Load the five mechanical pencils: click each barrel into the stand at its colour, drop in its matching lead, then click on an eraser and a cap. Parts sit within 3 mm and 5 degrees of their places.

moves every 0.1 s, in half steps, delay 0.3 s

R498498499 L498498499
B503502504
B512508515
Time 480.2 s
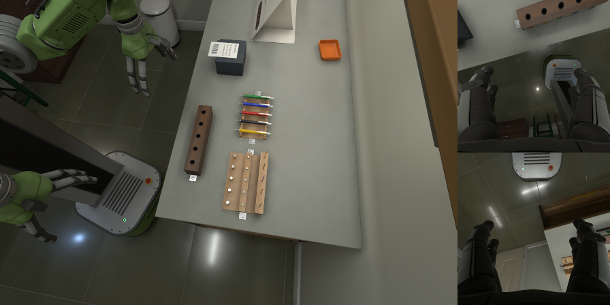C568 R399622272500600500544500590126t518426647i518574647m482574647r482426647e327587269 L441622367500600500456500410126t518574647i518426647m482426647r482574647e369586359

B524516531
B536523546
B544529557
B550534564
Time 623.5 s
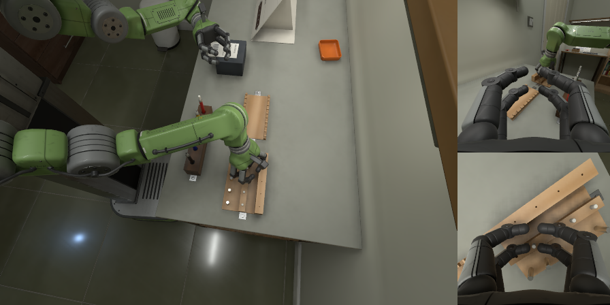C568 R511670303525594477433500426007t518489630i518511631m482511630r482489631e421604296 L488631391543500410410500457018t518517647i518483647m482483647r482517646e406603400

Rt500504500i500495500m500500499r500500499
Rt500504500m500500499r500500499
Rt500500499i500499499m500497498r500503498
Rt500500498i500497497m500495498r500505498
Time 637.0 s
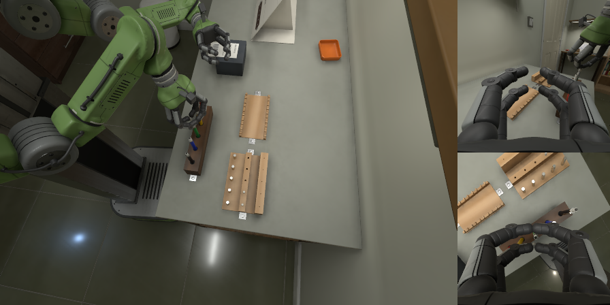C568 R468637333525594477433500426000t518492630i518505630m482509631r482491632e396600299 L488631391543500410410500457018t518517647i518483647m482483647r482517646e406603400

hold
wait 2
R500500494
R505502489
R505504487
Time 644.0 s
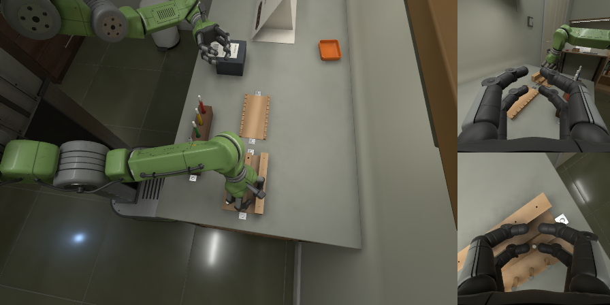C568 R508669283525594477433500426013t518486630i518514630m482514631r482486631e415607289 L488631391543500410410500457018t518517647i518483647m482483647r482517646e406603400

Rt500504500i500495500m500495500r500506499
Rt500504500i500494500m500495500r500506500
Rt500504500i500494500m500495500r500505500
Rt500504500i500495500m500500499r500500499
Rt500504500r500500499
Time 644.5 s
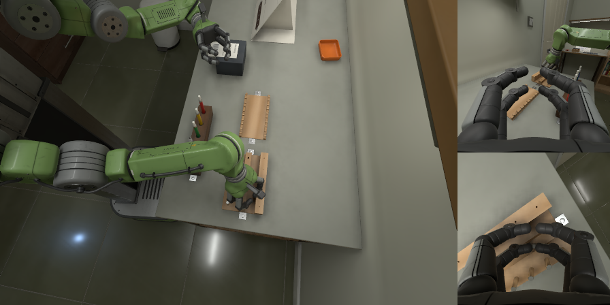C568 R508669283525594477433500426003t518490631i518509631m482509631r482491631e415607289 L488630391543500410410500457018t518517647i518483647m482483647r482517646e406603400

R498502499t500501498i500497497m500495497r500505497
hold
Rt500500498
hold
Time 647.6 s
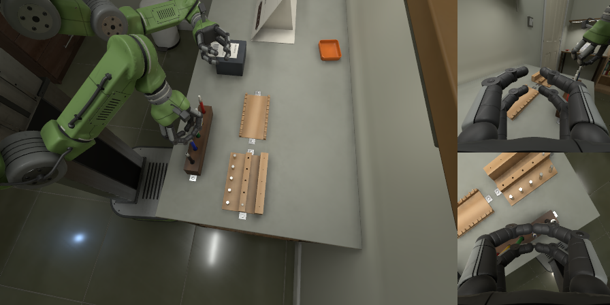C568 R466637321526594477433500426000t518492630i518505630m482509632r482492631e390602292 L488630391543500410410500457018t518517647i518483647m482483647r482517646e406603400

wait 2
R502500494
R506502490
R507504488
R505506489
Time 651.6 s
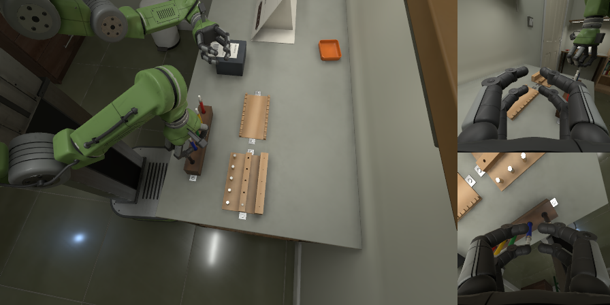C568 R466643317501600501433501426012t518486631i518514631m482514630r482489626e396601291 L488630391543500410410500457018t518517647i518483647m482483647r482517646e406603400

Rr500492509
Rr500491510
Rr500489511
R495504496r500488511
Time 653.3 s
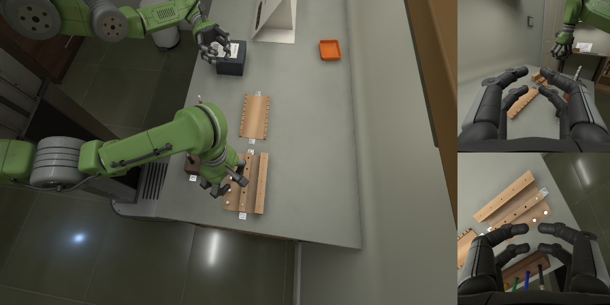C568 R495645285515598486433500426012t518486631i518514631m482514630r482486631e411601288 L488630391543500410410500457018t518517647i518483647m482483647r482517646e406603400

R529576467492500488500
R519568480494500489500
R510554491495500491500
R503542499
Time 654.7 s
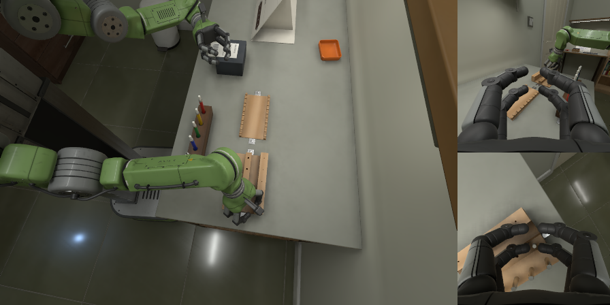C568 R506669273525594477433500426011t518487631i518513631m482513630r482487631e413608286 L488631391543500410410500457018t518517647i518483647m482483647r482517646e406603400

R498498499t500504500i500495500m500495500r500506500
Rt500504500m500500499r500500499
Rt500500499i500498499m500498498r500503498
Rt500501498i500496497m500495497r500505496
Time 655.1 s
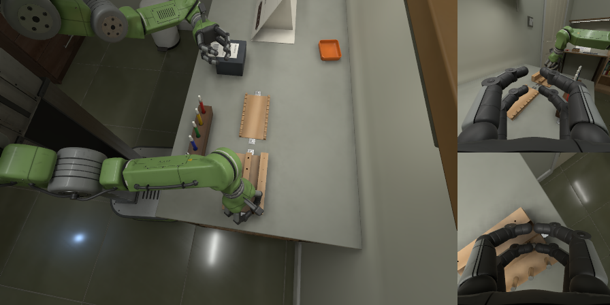C568 R506669273526594477433500426000t518492631i518506631m482509632r482492632e413608286 L488630391543500410410500457018t518517647i518483647m482483647r482517646e406603400

hold
hold
hold
hold
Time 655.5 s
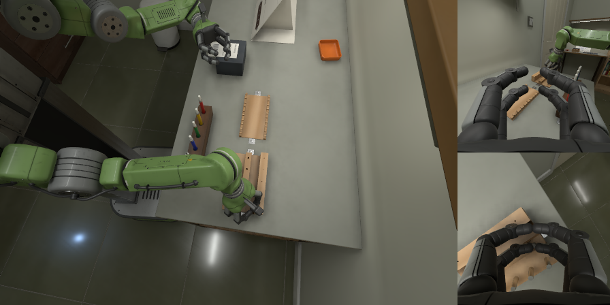C568 R506670273525594477433500426000t518492630i518505631m482509631r482491631e413608286 L488631391543500410410500457018t518517647i518483647m482483647r482517646e406603400

hold
hold
R498492499
R498482499
R499458502
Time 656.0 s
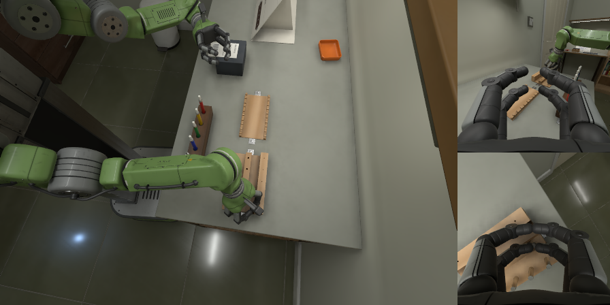C568 R506670273525594477433500426000t518492630i518505630m482509631r482491631e413608286 L488631391543500410410500457018t518517647i518483647m482483647r482517646e406603400

R500430504
R495406513
R481398525
R466400540
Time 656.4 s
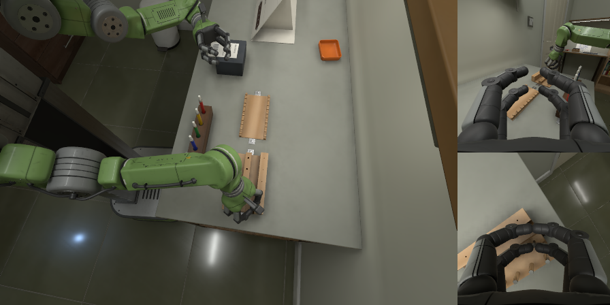C568 R506661274526594477433500426000t518492630i518505630m482509631r482491631e413607286 L488631390543500410410500457018t518517647i518483647m482483647r482517646e406603400

R449412555
R436428565
R426444569
R420460573
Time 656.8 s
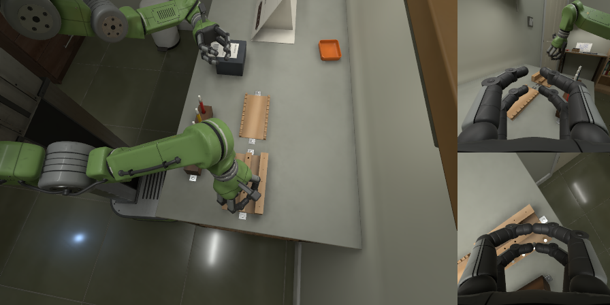C568 R500642282526594477433501426000t518492630i518505630m482509631r482491631e409603288 L488631391543500410410500457018t518517647i518483647m482483647r482517646e406603400

R413474574t500501499
R413488570i500498498
R416500562
R425510549
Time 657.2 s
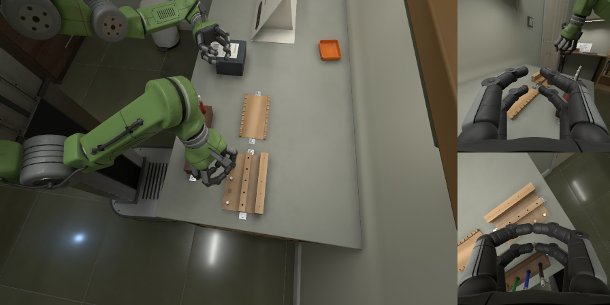C568 R484633296527594477433501426000t518492630i518505630m482509631r482491631e398602291 L488631391543500410410500457018t518517647i518483647m482483647r482517646e406603400

R435516538501500503500
R446520525
R460520514
R475514507
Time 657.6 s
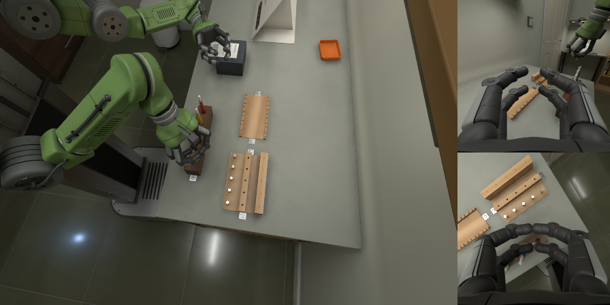C568 R469634307526594477433501426000t518492630i518505630m482509631r482491631e388602289 L488630391543500410410500457018t518517647i518483647m482483647r482517646e406603400

R488506502
hold
hold
hold
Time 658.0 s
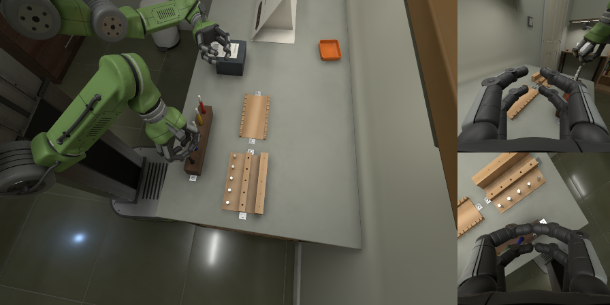C568 R464637309526594477433500426000t518492630i518505630m482509631r482491631e385603287 L488631391543500410410500457018t518517647i518483647m482483647r482517646e406603400

hold
Ri500497499
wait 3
R502502494
R506504490
R508504486
R507504488i500498499
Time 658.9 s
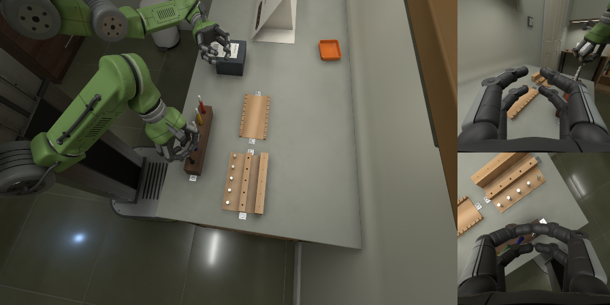C568 R464637309525594477433500426000t518492630i518505630m482509631r482491631e385603287 L488631391543500410410500457018t518517647i518483647m482483647r482517646e406603400

R504504491
R502504496
R499504497
R498504499
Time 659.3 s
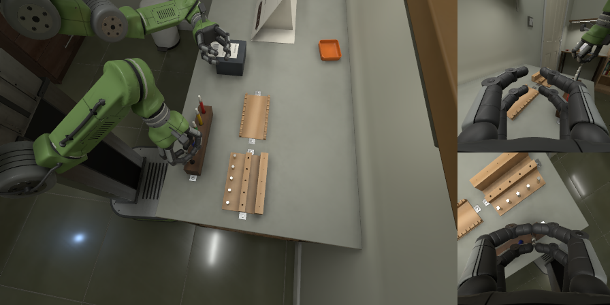C568 R466638307525594477433500426000t518492630i518505630m482509631r482491631e385604288 L488631391543500410410500457018t518517647i518483647m482483647r482517646e406603400

R497504497
R498504499
R498504499
R498504499
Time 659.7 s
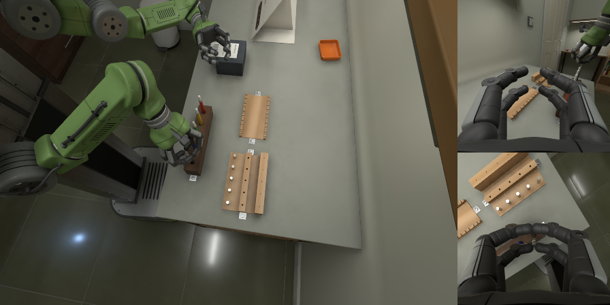C568 R466639307525594477433500426000t518492630i518505630m482509631r482491631e385604287 L488631391543500410410500457018t518517647i518483647m482483647r482517646e406603400

Rt500501500
hold
hold
Rt500501499
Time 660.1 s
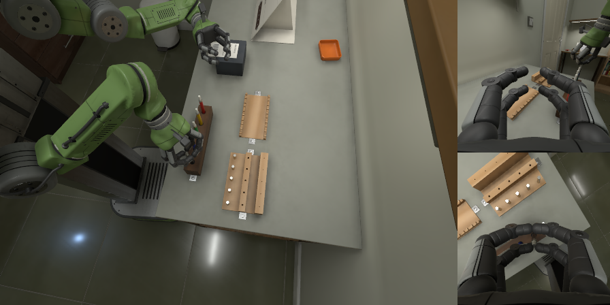C568 R466640307525594477433500426000t518492630i518505630m482509631r482491631e385605287 L488631391543500410410500457018t518517647i518483647m482483647r482517646e406603400

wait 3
Rt500499500i500501499m500498498r500502498
Rt500496501i500506500m500502499r500498499
Rt500495500i500509500m500504499r500495499
Rt500496501m500505500r500494500
Rr500496500
Rt500499500
hold
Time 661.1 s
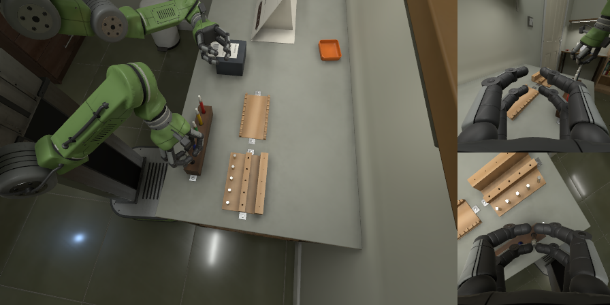C568 R466640307525594477433500426008t518488630i518511630m482511630r482489630e385605287 L488631391543500410410500457018t518517647i518483647m482483647r482517646e406603400

R498500499501500503500
R499498497509500510500
R498496495518500518500
R495496491523500523500
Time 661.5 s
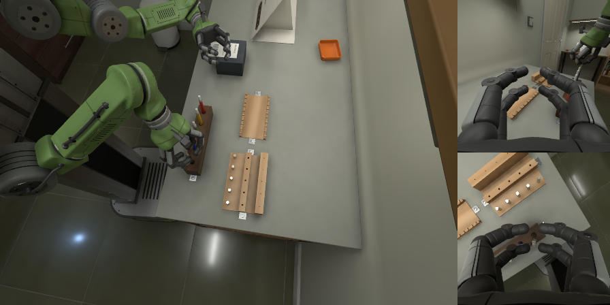C568 R466640307525594477433500426012t518486630i518514630m482514631r482486630e385605288 L488631391543500410410500457018t518517647i518483647m482483647r482517646e406603400

R492498488522500524500
R489502485522500524500
R489504485519500521500
R493512491512500514500
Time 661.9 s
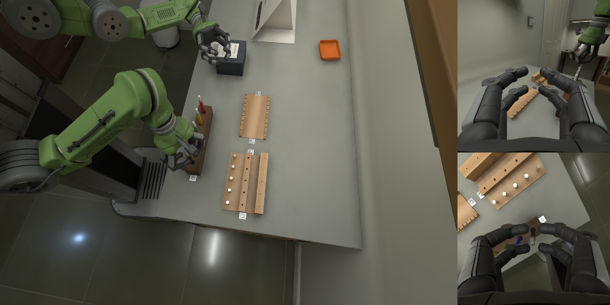C568 R465640306510599491433500426012t518486630i518514630m482514631r482486630e389602288 L488631391543500410410499457018t518517647i518483647m482483647r482517646e406603400

R497518497
R499520502
R497520501r500499502
R496518498r500497504
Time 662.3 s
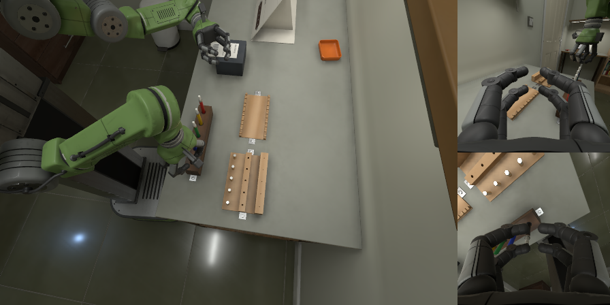C568 R464642305500600500433500426012t518486630i518514630m482514631r482487629e391601288 L488630391543500410410500457018t518517647i518483647m482483647r482517646e406603400

Rr500496506
Rr500494508
Rr500493509
Rr500492510
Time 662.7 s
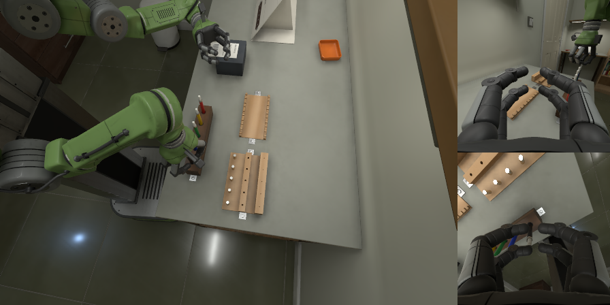C568 R464643305500600501433501426012t518486630i518514630m482514631r482490625e392602288 L488631391543500410410500457018t518517647i518483647m482483647r482517646e406603400

Rr500491510
R496510494t500497500i500503500m500503499r500486510
R496494494r500485510
R503478497m500502500r500484510
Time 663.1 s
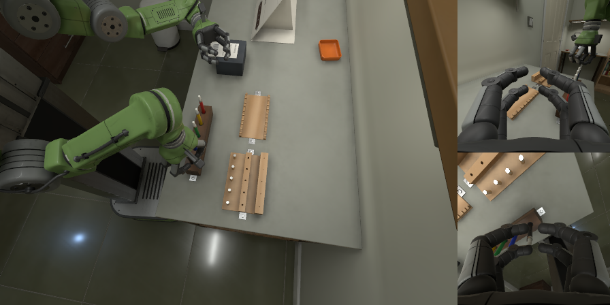C568 R464643305500600501433501426012t518486630i518514630m482514631r482490627e392601288 L488630391543500410410500457018t518517647i518483647m482483647r482517646e406603400

R532476500493500495500r500486508
R564480507488500486500r500494502
R586496518484500482500r500506495
R590514529481500479500r500509494
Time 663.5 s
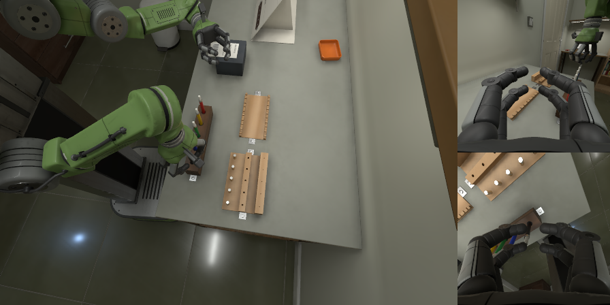C568 R466639305501600499433500426018t518483630i518517630m482517630r482475637e394599289 L488630390543500410410500457018t518517647i518483647m482483647r482517646e406603400

R588536532480500476500
R580552531478500474500r500504498
R567568526479500472500
R556578521481500473500
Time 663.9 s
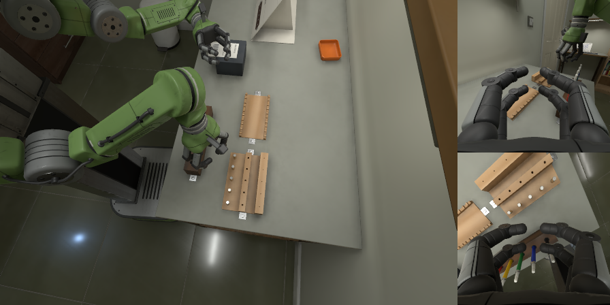C568 R485642310513598486433499426018t518483630i518517630m482517631r482481632e406601294 L488631391543500410410499457018t518517647i518483647m482483647r482517646e406603400

R541582515484498476500
R528576510486498481500
R517568505489500485500
R511558500493500486500
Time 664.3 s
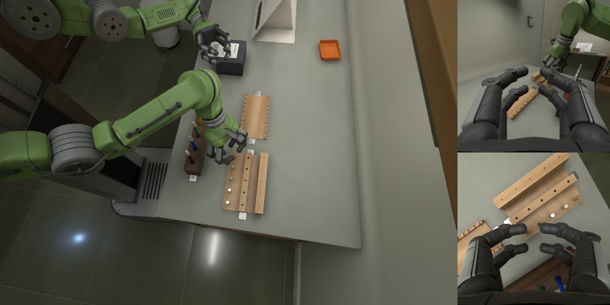C568 R498657314528592473433499426018t518483630i518517630m482517631r482483631e410607299 L488630391543500410410500457018t518517647i518483647m482483647r482517646e406603400

R503546499
R498532499
R496516498
hold
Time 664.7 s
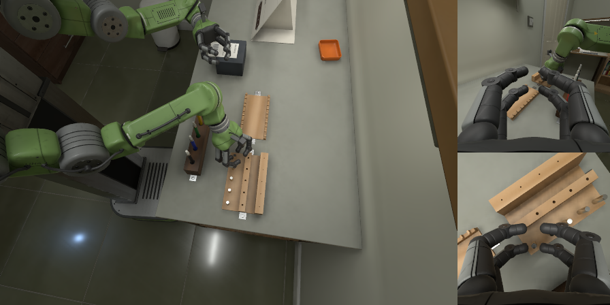C568 R501669314535588467433499426018t518483630i518517630m482517631r482483631e410609300 L488631391543500410410499457018t518517647i518483647m482483647r482517646e406603400

hold
hold
hold
Rt500503500i500497500m500497500r500504499
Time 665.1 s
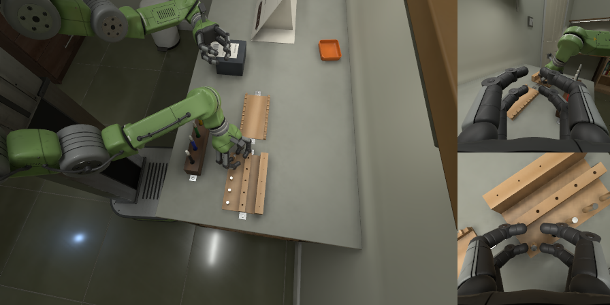C568 R501671314536588468433500426018t518483630i518517630m482517631r482483631e410610300 L488631391543500410410500457018t518517647i518483647m482483647r482517646e406603400

Rt500504500i500495500m500495500r500506499
Rt500504500m500495500
Rt500504500i500495500m500495500r500505500
Rt500503500i500495500m500498500r500502500
Rt500503500i500495500m500500499r500499500
Rt500503500i500495500m500500499
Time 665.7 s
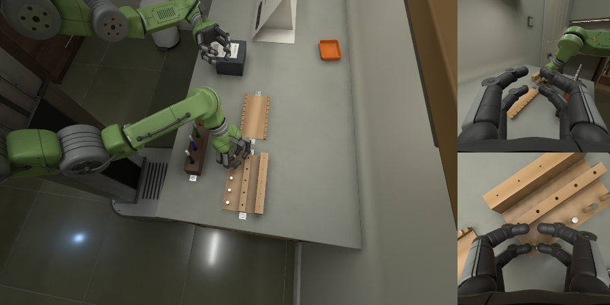C568 R501671314536588468433500426009t518488630i518512630m482513631r482488631e410610300 L488631391543500410410500457018t518517647i518483647m482483647r482517646e406603400

Rt500504500i500495500
Rt500504500
Rt500504500
Rt500500499i500498498m500498499r500503499
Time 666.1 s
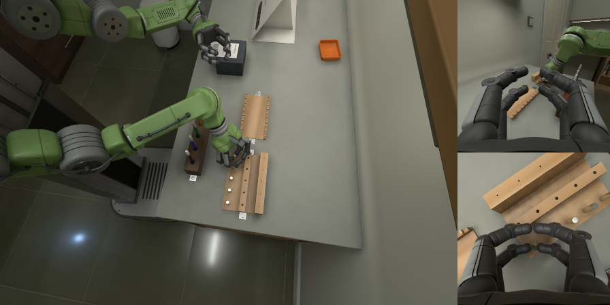C568 R501671314536588468433500426000t518492631i518506631m482513630r482487631e410610300 L488631391543500410410500457018t518517647i518483647m482483647r482517646e406603400

Rt500500498i500496497m500497498r500504498
R498496499t500501498m500496498r500505498
R498484499m500496499
R500466500r500503499
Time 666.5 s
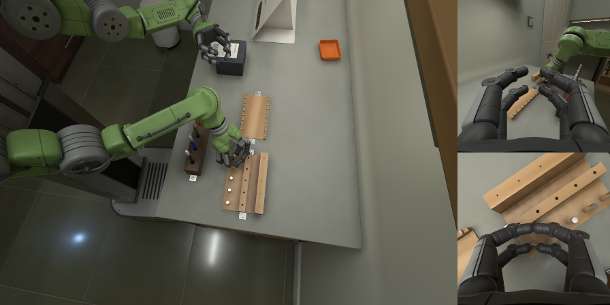C568 R501671314536588468433500426000t518492630i518506630m482512630r482488630e410610300 L488631391543500410410500457018t518517647i518483647m482483647r482517646e406603400

R501438503
R501416507
R498402521
R489398537
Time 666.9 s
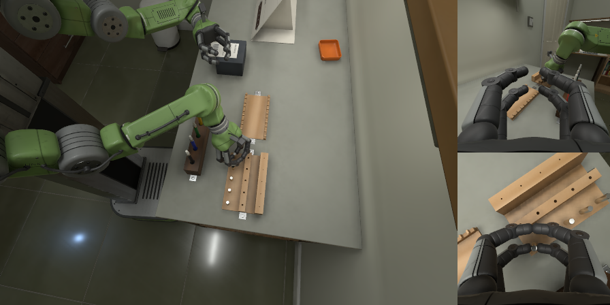C568 R501665315536588468433500426000t518492630i518505630m482512630r482488630e410609300 L488631391543500410410500457018t518517647i518483647m482483647r482517646e406603400

R478404554
R468414567
R457428577
R450440583
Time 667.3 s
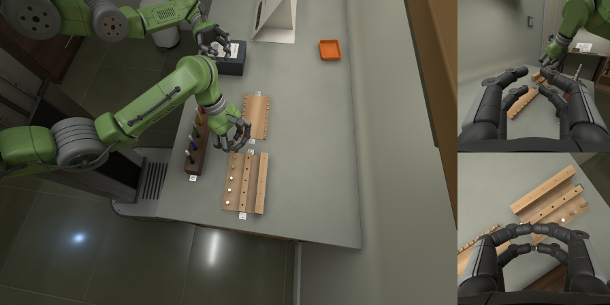C568 R499645322536587468433501426000t518492630i518505630m482512630r482488630e411604303 L488631391543500410410500457018t518517647i518483647m482483647r482517646e406603400

R442456587
R438468587
R435484579
R437496567
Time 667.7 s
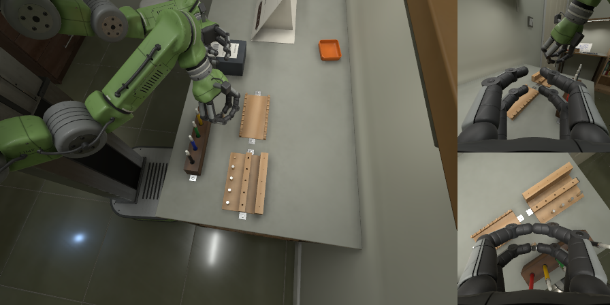C568 R490632339537587468433501426000t518492630i518505630m482512630r482488630e410598311 L488631391543500410410500457018t518517647i518483647m482483647r482517646e406603400

R444506552
R451512536
R460516523
R472516510i500497499
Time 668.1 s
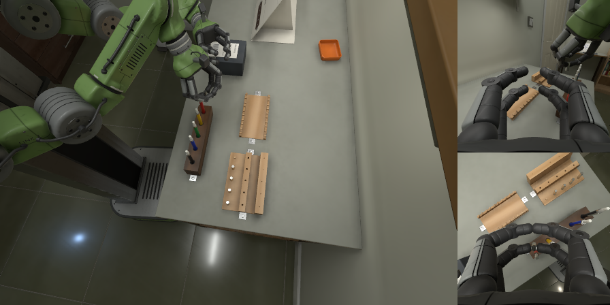C568 R478631353536587467433500426000t518492630i518505630m482512630r482488630e407596316 L488631391543500410410500457018t518517647i518483647m482483647r482517646e406603400

R484508502
R492502499
hold
Rt500501499
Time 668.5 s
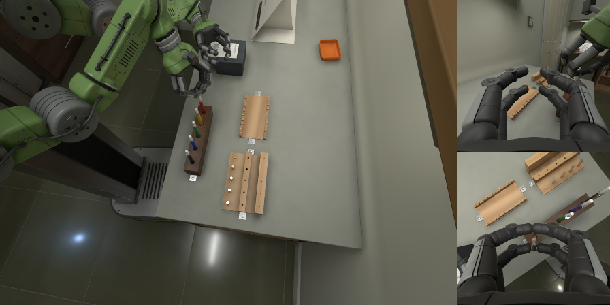C568 R472634356536587468433500426000t518492630i518505630m482512630r482488630e404598317 L488631391543500410410500457018t518517647i518483647m482483647r482517646e406603400

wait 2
R504500495
R508502492
R508502490
R506504492
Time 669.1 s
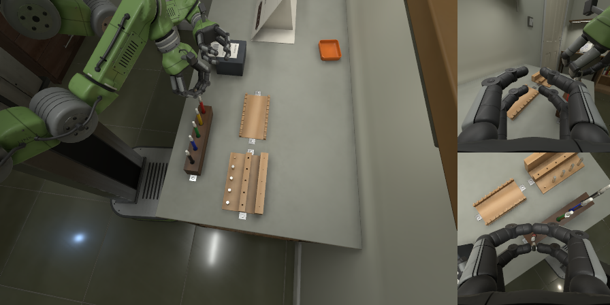C568 R472634356536588468433500426000t518492630i518505630m482512630r482488630e404598317 L488631391543500410410500457018t518517647i518483647m482483647r482517646e406603400

R502508494
R499510497
R498514499
R498516499
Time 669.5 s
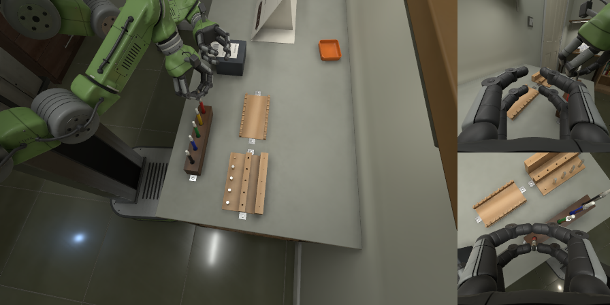C568 R474636355536588468433500426000t518492630i518505630m482512630r482488630e405598316 L488631391543500410410500457018t518517647i518483647m482483647r482517646e406603400

R497516497
R500510496
R498510495
R497506497
